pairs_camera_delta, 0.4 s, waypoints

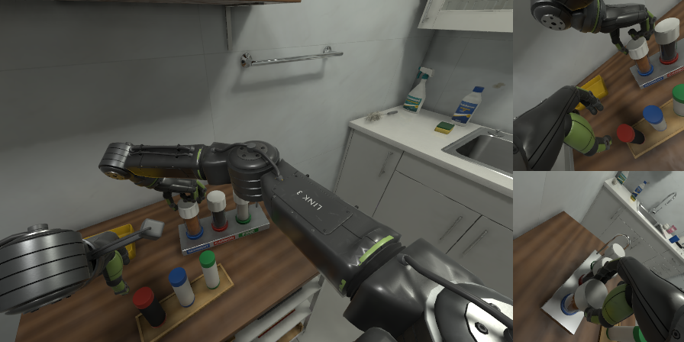R -206 92 625, 1 79 61, 85 -33 41, 51, tips 15 14 124, 24 80 125, 6 80 125, -10 41 64, -21 39 57. L -261 200 410, 0 81 59, 54 50 -68, 47, tips 15 -16 124, 24 -77 125, 7 -78 125, -10 -40 66, -21 -39 60. Base. Head -32 36. Camera 618, 0 -80 -59

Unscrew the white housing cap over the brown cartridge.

R: position x=+0 y=+0 z=+0 rotation rx=-0.1 ry=-20.5 rz=-15.1 grip=-15 thumb thumb_x=+1 thumb_y=+22 thumb_z=-4 index index_x=-1 index_y=-12 index_z=-2 middle middle_x=+0 middle_y=-13 middle_z=-3 ring ring_x=+0 ring_y=+0 ring_z=-5 little little_x=+1 little_y=+1 little_z=-3 | L: position x=+0 y=+0 z=+0 rotation rx=+0.0 ry=+0.0 rz=+0.1 grip=+1 thumb thumb_x=+0 thumb_y=+1 thumb_z=+0 index index_x=+0 index_y=-1 index_z=+0 middle middle_x=-1 middle_y=+0 middle_z=+0 ring ring_x=+0 ring_y=+0 ring_z=+1 little little_x=+0 little_y=+0 little_z=+0 | base forward=+0 left=+0 turn_left=+0.0
